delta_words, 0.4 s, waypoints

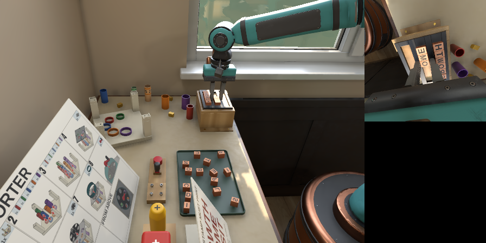R 142 470 866, 0 100 1, -100 0 -6, 24. Camera 572, 2 56 83, 100 -3 0

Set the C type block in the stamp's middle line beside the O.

R left 13 up 33 near 41 tipaway 0
